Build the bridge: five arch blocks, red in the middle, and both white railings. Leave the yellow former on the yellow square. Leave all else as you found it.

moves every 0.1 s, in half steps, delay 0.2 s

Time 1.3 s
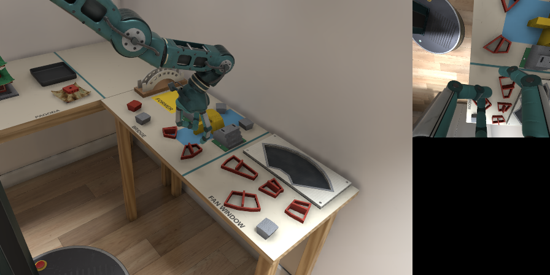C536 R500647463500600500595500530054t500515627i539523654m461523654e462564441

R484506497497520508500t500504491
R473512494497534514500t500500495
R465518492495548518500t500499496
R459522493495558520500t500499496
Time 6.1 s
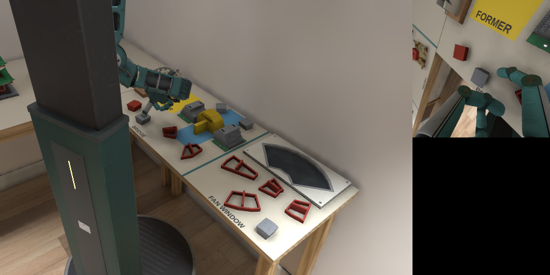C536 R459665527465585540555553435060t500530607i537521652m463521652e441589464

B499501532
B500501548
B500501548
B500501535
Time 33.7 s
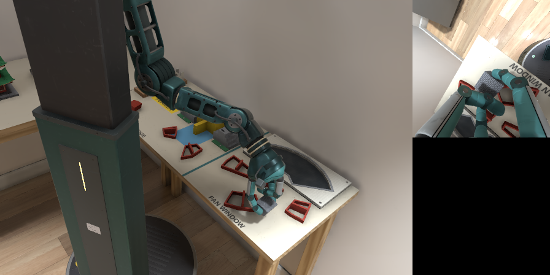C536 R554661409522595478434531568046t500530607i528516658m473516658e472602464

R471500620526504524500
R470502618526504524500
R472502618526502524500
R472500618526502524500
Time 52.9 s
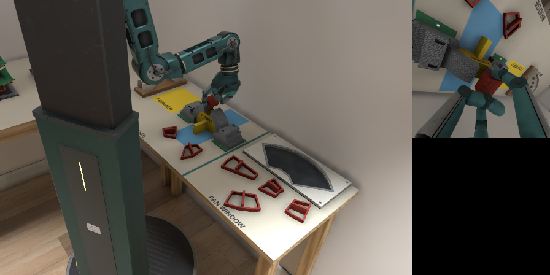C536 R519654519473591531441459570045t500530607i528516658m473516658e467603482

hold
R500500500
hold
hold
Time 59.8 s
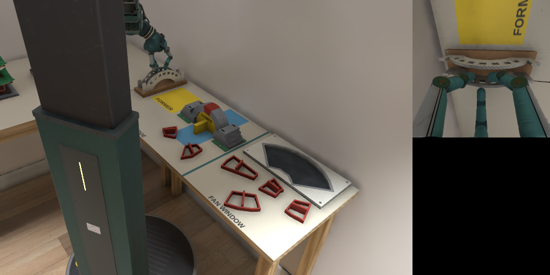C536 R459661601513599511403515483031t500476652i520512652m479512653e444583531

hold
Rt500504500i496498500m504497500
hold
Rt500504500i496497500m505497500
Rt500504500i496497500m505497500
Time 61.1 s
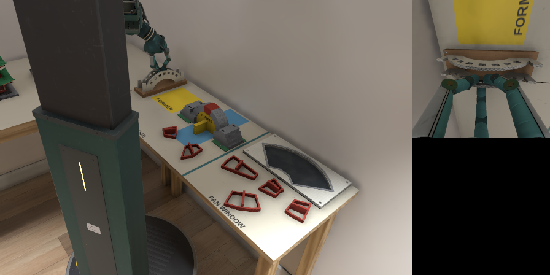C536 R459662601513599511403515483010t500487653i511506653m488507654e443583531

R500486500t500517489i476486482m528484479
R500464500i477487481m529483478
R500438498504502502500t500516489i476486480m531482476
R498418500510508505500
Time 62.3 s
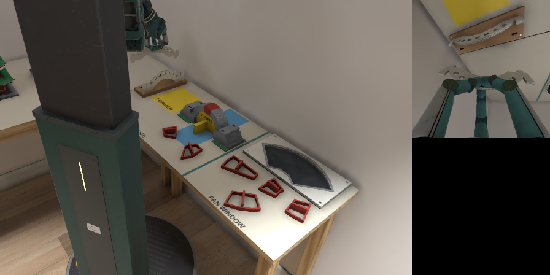C536 R455637601497589545402489516001t500493649i506503650m489506653e447595514

R523492462529554534500
R529492458527554534500
R531492456526556532500
R535492455524556532500
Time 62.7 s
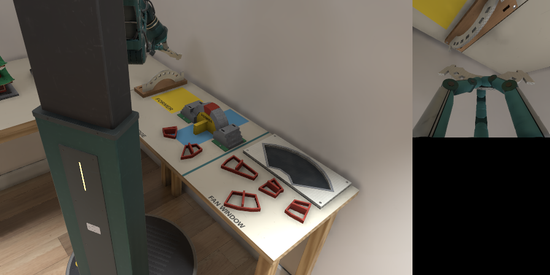C536 R458634596498575566419460543001t500493649i506503650m489506653e450600501

R537492453524556532500
R541494453522558532500
R541494451520560533500
R543496451520560533500
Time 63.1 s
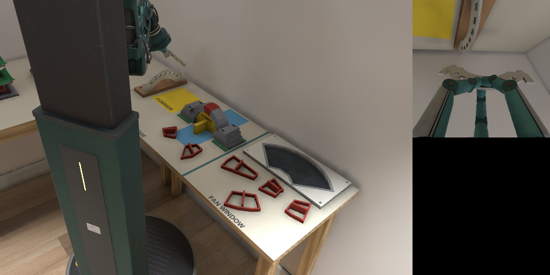C536 R466632587510562577452435559001t500493649i506503650m489506653e452603489

R542496449518558531500
R544498449518558531500
R544498449516560533500
R544500449516560533500
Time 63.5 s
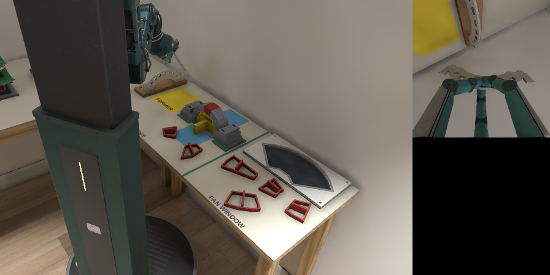C536 R475631576530556577494420560001t500493649i506503650m489506653e453605479

R547500451516560533500
R546500449514560533500
R547500451514560533500
R545502451512560533500
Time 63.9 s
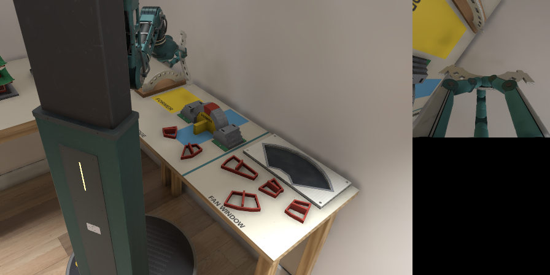C536 R484631566548556567536417543001t500493649i506503650m489506653e452605473

R547502451512560533500
R547502451512558533500
R545504453513558535500i475486479
R545504455511558535500
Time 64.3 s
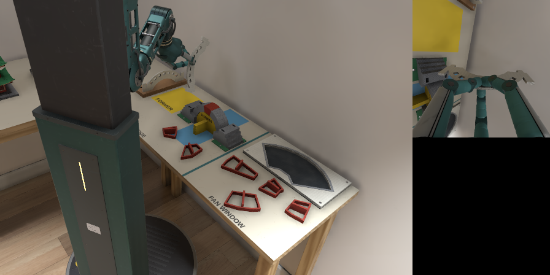C536 R494631555559564550567427513001t500493649i506503650m489506653e451605470

R545504457509560535500
R545506459509558537500
R543506461511558537500
R543506461509558537500
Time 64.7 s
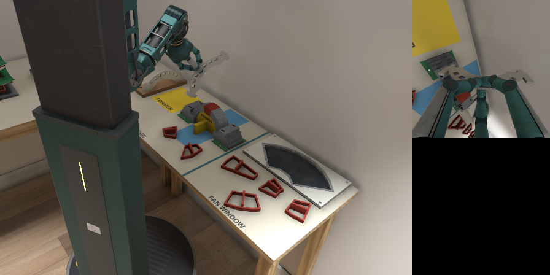C536 R503633544558575531581447477001t500493649i506503650m489506653e450605471

R543506463509556537500
R542506465509556539500
R542506467509556539500
R540508469509556541500
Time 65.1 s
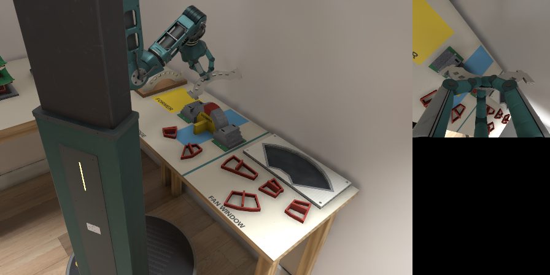C536 R511634536545588515576471441001t500493649i506503650m489506653e454605476

R538508473507554542500
R536508477507554544500
R533514484509550543500
R524528492511544545500
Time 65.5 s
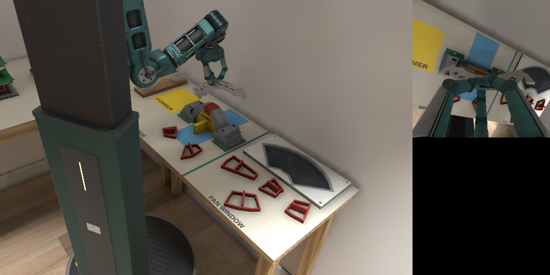C536 R519636529522597508552495414001t500493649i506503650m489506653e462604480

R514540499509534537500
R506548502506520524500
R502542502503508510500
R500522502500502504500
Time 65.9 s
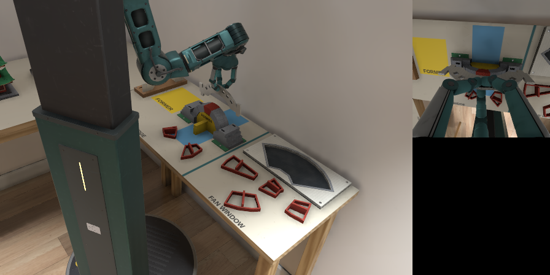C536 R523641527494599512521513403001t500493649i506503650m489506653e470603481

hold
hold
hold
hold
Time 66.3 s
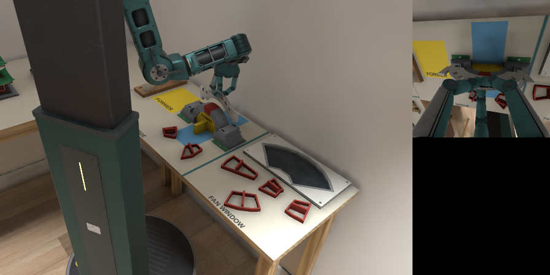C536 R523647528489599513517515402001t500493649i506503650m489506653e471602481

hold
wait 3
R502508504490496507500
R504516506483492511500
R505516508485494509500
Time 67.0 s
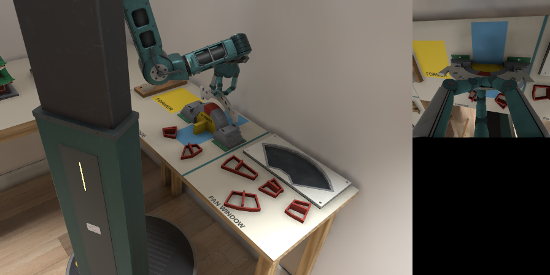C536 R523647528489599512517514402001t500493649i506503650m489506653e471602481

R500512504
R500510500
R498512498
R498510498
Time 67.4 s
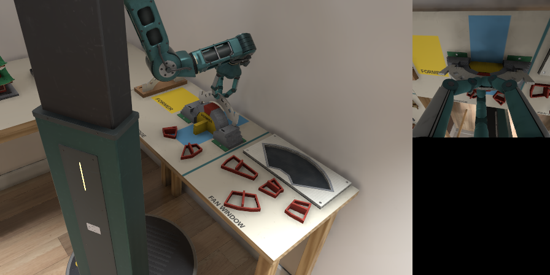C536 R524650529483598503520507402001t500493649i506503650m489506653e476601484

R500508500
hold
hold
hold
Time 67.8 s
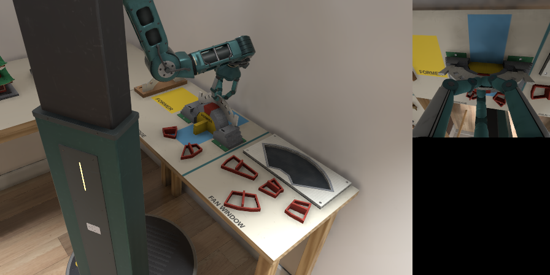C536 R524652528483598504520507402001t500493649i506503650m489507653e476601484

hold
R500502500
R500508500
R496510498504500496500
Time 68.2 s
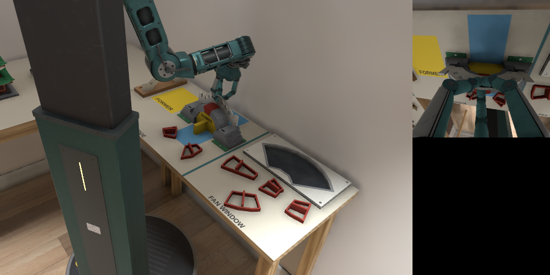C536 R524652528483599504520507402001t500493649i506503650m489506653e476601484

R494508494507500491500
R494504494
hold
hold
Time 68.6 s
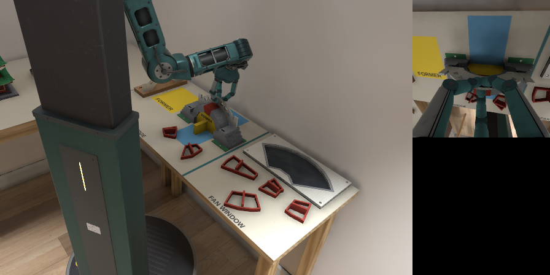C536 R523653528487599507520509402001t500493649i506503650m489507653e474602483

hold
Rt500513491i478487482m529483478
R500500500t500502497i491495492m515491489
Rt500489503i508505501m498501498
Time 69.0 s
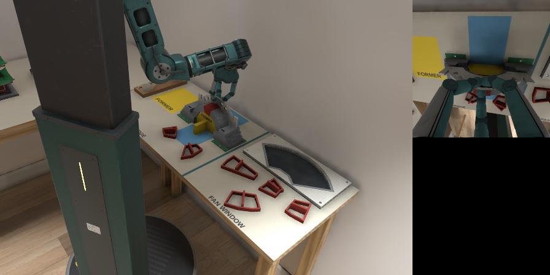C536 R523653528487599507520510402001t500493649i506503650m489507653e473602482

R500496500t500484504i514508503m491505500
R498478500t500483504i516509503m490505500
R493460509500494498500t500491502
R469466536498476496500t500498501i504502501m497502501
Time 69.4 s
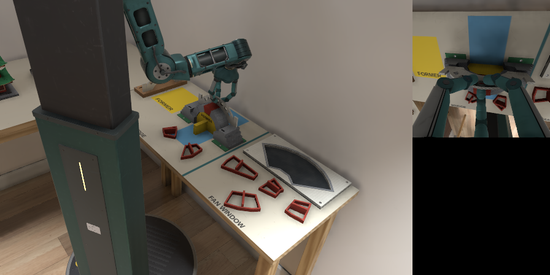C536 R523653528487599507520509402020t500481652i515508651m484509652e473602482

R441480566495458492500t500501500
R422496586493444490500i498499500m501500500
R416502592495440488500
R417508594497438488500
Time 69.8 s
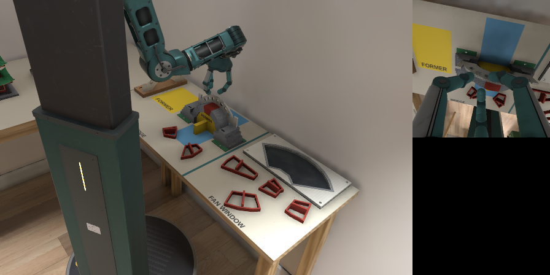C536 R515647537490599502539506408032t500476653i521512653m479512653e472602485

R417506594499438488500
R416506592499438490500
R416506592501440490500
R414508592503440488500
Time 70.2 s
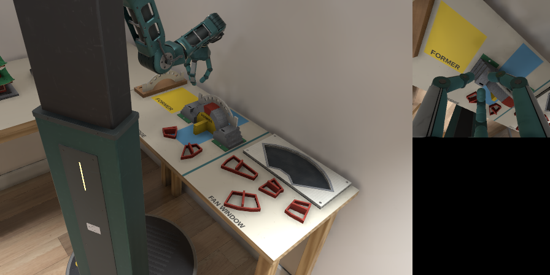C536 R498648556499600497575498434030t500476652i520512652m480512652e470601494

R415508594505438488500
R416506592505438490500
R418504590507440491500
R422506586507442491500
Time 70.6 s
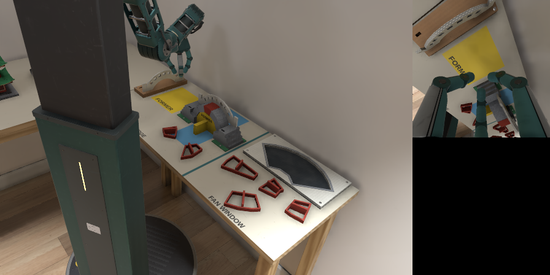C536 R481650575509600500596491472030t500476652i520512652m480512652e468597507

R427508577508448493500
R446512558506462496500
R466518534504476498500
R487514515504488498500
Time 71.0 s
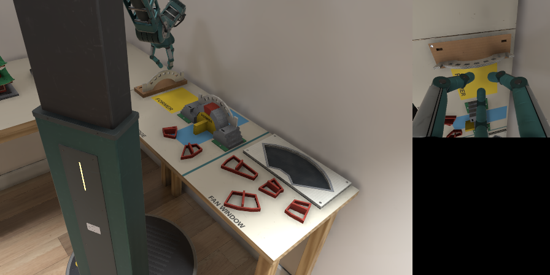C536 R466651592513599509599486510030t500476652i520512652m480512652e463589523

R498506504502496500500
hold
hold
hold
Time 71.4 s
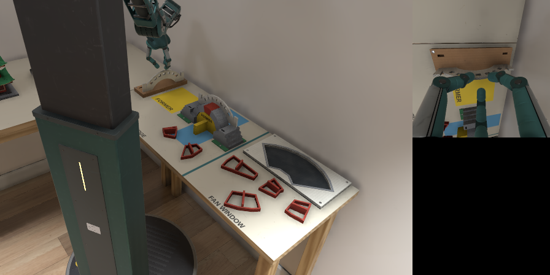C536 R463654595514598511597484517030t500476652i520512652m480512652e461586527

R500518500
R500534500
R500540500
R500534502
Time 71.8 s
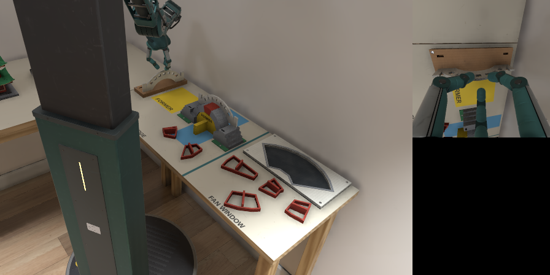C536 R463656595514598511597485517030t500476652i520512652m480512652e462586528

R500520500
hold
R500500500
hold
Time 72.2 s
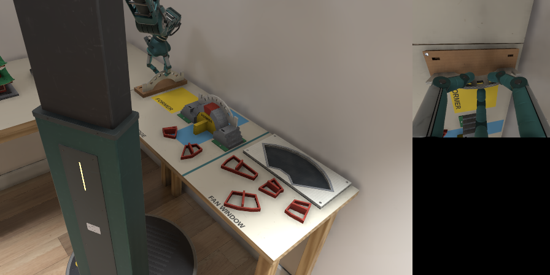C536 R463662596514598511597485517030t500476652i520512652m480512652e462584529

hold
Rt500503500i498499500m502499500
Rt500505500i496498500m504498500
Rt500505500i496498500
Rt500505500i496497500m504498500
Rt500505500i496497500m504498500
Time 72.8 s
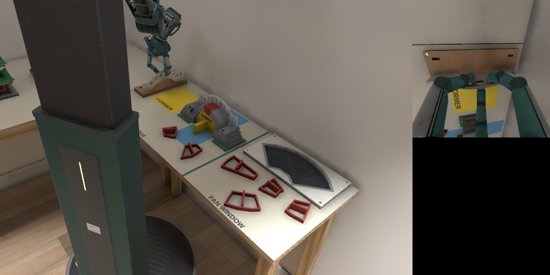C536 R463662595514598511597485517026t500479652i519511652m481511652e462584529

Rt500505500i496497500m504498500
Rt500505500i495497500m504498500
Rt500505500i495497500m504498500
Rm504498500
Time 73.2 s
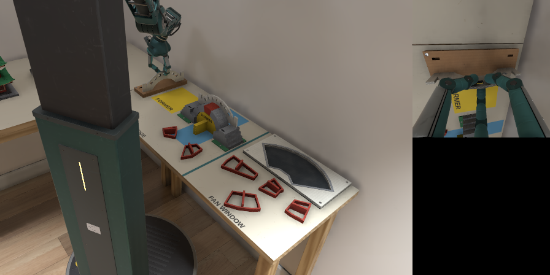C536 R463662595514598511597485517015t500485653i514508653m486508652e462584529

Rt500504498i494497497m506496497
Rt500513492i483490488m518490488
Rt500519488i477487482m524486482
R500496500t500515491i481489486m521488485
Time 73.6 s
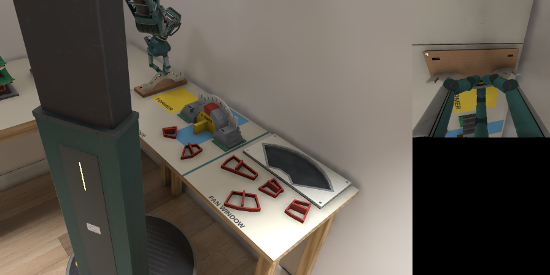C536 R463662595514598511597485517008t500489653i510506653m488507653e462584529

R500476500m522488485
R500450498t500515491i481489486m523487484
R504424494500504500500i480489485m524486483
R509406485500508500500
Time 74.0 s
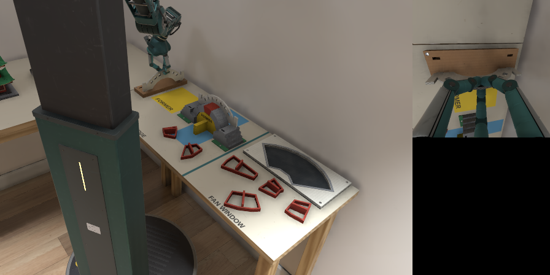C536 R463660595514598511597485517002t500493650i506504650m489507652e462585529

R518400473500516500500
R527404460500524500500
R534420449504532502500
R542440441508540501500
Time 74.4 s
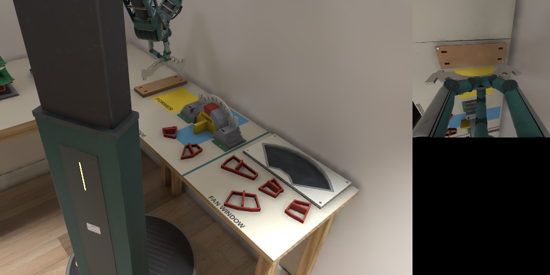C536 R465642593514598511598485511002t500493650i506504650m489507652e462589524

R551460424510550501500
R560472410508556501500
R565486399502560502500
R567494397496560502500m523487484
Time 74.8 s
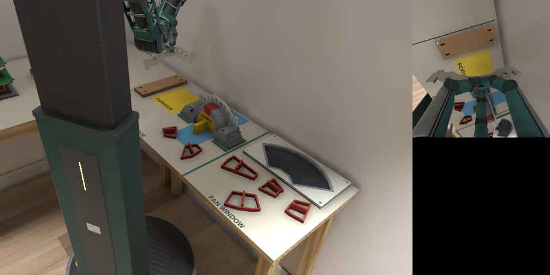C536 R473629581516598512598486484002t500493650i506504650m489507652e464595512

R569500397494562502500
R569500397494562500500
R569500397492562501500
R569500397492562503500
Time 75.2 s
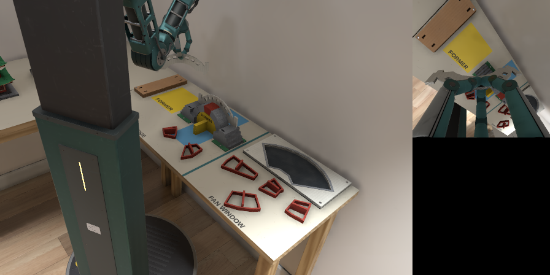C536 R487627560518598505583488445002t500493650i506504650m489507652e464601497

R571504397494560502500
R567510401496560502500
R560528412496554500500
R553546424498546500500
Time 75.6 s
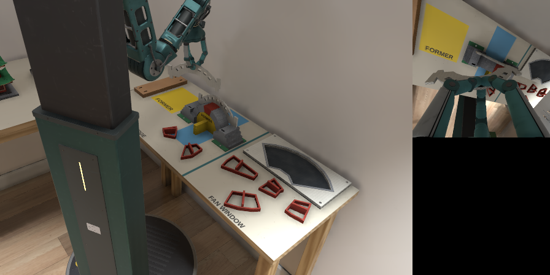C536 R500627538515599494552486416002t500493650i506504650m489507652e463603486

R538566443498532498500
R526574464498522498500
R513570483498512498500
R506556494
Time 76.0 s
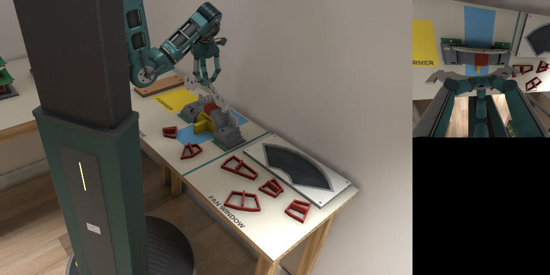C536 R511635522511599488522486403002t500493650i506504650m489507652e459604479

R502532498
hold
hold
hold
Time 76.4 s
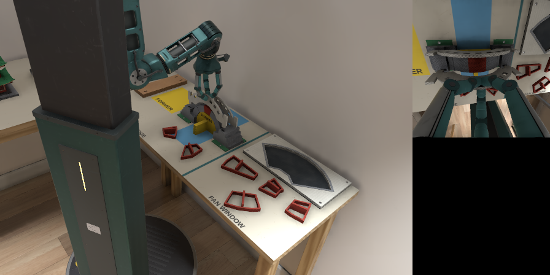C536 R512647519511599487517485403002t500493650i506504650m489507652e455605476

hold
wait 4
R494508494502500498500
R489514491
R491514491502500498500
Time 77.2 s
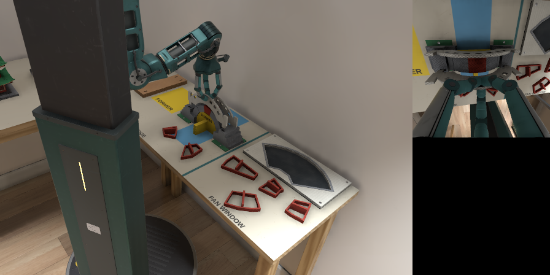C536 R512647519511598487517485403002t500493650i506504650m489507652e455605476

R498508498
R502506502
R504504504
R504504502
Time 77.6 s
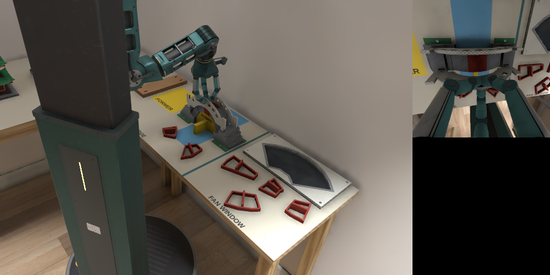C536 R511649518513598488517486402002t500493650i506504650m489507652e452605474

R500508502
R500510500
R500512500
hold
